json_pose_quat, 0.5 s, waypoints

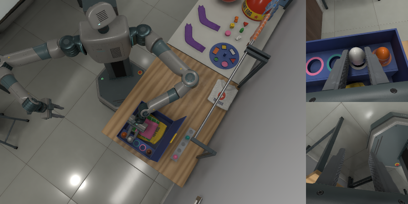R 420 -408 113, 0 34 -94, -100 1 0, 51. L 683 33 102, 51 -49 -70, -70 -72 0, 33. Base. Camera 907 132 1586, -29 7 -95, 18 98 1
{"right": {"position": [0.420, -0.408, 0.113], "rotation": [0.124, -0.693, 0.699, 0.123], "gripper": 0.051}, "left": {"position": [0.683, 0.033, 0.102], "rotation": [0.145, 0.856, -0.346, 0.356], "gripper": 0.033}, "base": [0.000, 0.000, 0.000]}

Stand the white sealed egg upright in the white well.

{"right": {"rotation": [0.124, -0.694, 0.699, 0.123]}, "left": {"position": [0.683, 0.033, 0.091], "rotation": [0.145, 0.856, -0.346, 0.357], "gripper": 0.030}}
